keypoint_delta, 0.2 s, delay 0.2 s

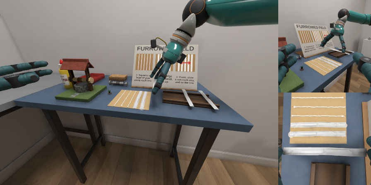R 61 117 350, -43 90 8, 13 -2 99, 126, tips 0 -82 141, 12 78 144, -12 82 142. L -236 48 213, 83 -13 55, 55 1 -83, 99, tips 0 59 146, 12 -58 147, -12 -57 147. Base. Head -5 25. Camera 988, 0 42 91, 100 0 0

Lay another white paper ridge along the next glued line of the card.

R414527499505503500498499501t500502501i500500500m500497502 L500500500503500496498500503t500500500i500500500m500500500 B500500500
